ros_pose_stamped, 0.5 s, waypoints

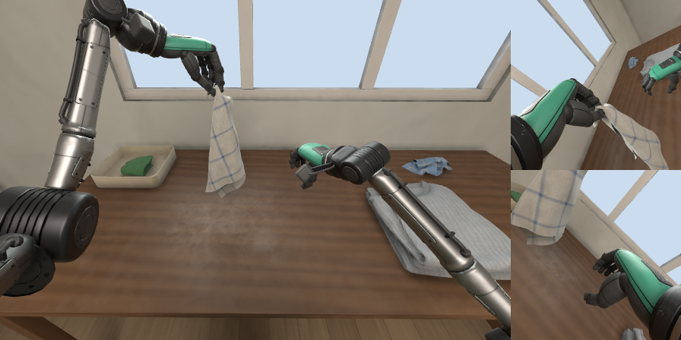R 577 -121 1020, 35 12 -93, 88 30 37, 52, tips 15 13 124, 21 80 126, 4 80 125, -13 80 121, -28 83 109. L 630 93 1233, 24 -31 -92, -54 75 -39, 0, tips 15 -38 125, 21 -54 125, 4 -51 127, -13 -47 121, -28 -49 110. Base. Head 0 32. Camera 122 0 1368, 81 0 -59, 0 -100 0
right_pose: {position: {x: 0.5772, y: -0.1205, z: 1.0203}, orientation: {x: 0.570, y: 0.800, z: 0.152, w: 0.108}}
right_gripper: {position: 0.0520}
right_thumb: {thumb_x: 0.0149, thumb_y: 0.0130, thumb_z: 0.1244}
right_index: {index_x: 0.0207, index_y: 0.0799, index_z: 0.1256}
right_middle: {middle_x: 0.0042, middle_y: 0.0801, middle_z: 0.1252}
right_ring: {ring_x: -0.0126, ring_y: 0.0804, ring_z: 0.1214}
right_little: {little_x: -0.0278, little_y: 0.0826, little_z: 0.1091}
left_pose: {position: {x: 0.6297, y: 0.0930, z: 1.2334}, orientation: {x: -0.303, y: 0.932, z: -0.188, w: 0.066}}
left_gripper: {position: 0.0000}
left_thumb: {thumb_x: 0.0150, thumb_y: -0.0385, thumb_z: 0.1250}
left_index: {index_x: 0.0210, index_y: -0.0545, index_z: 0.1255}
left_middle: {middle_x: 0.0041, middle_y: -0.0507, middle_z: 0.1268}
left_ring: {ring_x: -0.0126, ring_y: -0.0468, ring_z: 0.1214}
left_little: {little_x: -0.0280, little_y: -0.0489, little_z: 0.1096}
base: {forward: 0.0000, left: 0.0000, turn_left: 0.000}
head: {pan: 0.000, tilt: 0.559}

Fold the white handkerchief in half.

right_pose: {position: {x: 0.5984, y: -0.0895, z: 1.0110}, orientation: {x: 0.557, y: 0.809, z: 0.157, w: 0.109}}
right_gripper: {position: 0.0515}
right_thumb: {thumb_x: 0.0152, thumb_y: 0.0135, thumb_z: 0.1249}
right_index: {index_x: 0.0207, index_y: 0.0801, index_z: 0.1256}
right_middle: {middle_x: 0.0043, middle_y: 0.0804, middle_z: 0.1259}
right_ring: {ring_x: -0.0126, ring_y: 0.0806, ring_z: 0.1214}
right_little: {little_x: -0.0278, little_y: 0.0828, little_z: 0.1090}
left_pose: {position: {x: 0.6301, y: 0.0927, z: 1.2353}, orientation: {x: -0.208, y: 0.959, z: -0.190, w: 0.043}}
left_thumb: {thumb_x: 0.0166, thumb_y: -0.0564, thumb_z: 0.1184}
left_index: {index_x: 0.0203, index_y: -0.0461, index_z: 0.1223}
left_middle: {middle_x: 0.0042, middle_y: -0.0445, middle_z: 0.1237}
left_ring: {ring_x: -0.0125, ring_y: -0.0470, ring_z: 0.1211}
left_little: {little_x: -0.0279, little_y: -0.0497, little_z: 0.1095}
base: {forward: 0.0001, left: 0.0000, turn_left: 0.000}
